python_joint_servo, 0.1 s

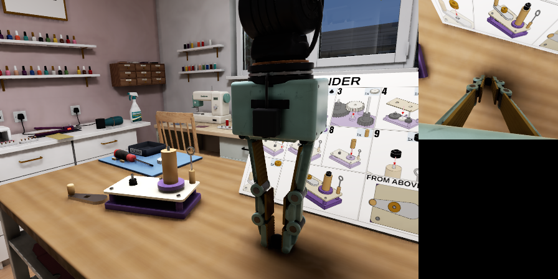R joints 18 40 127 -1 13 -14, 598 -188 24, 0 0 -100, -6 -100 0, 21. Torso joints 160. Base. Camera 208 -296 270, 84 49 -22, 50 -87 -4
arm.servo_j([0.318, 0.692, 2.224, -0.014, 0.225, -0.247])
arm.gripper.move(0.021)
torso.move(0.160)
base.move(0.000, 0.000, 0.000)

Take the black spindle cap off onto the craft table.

arm.servo_j([0.318, 0.692, 2.223, -0.012, 0.226, -0.245])
arm.gripper.move(0.000)
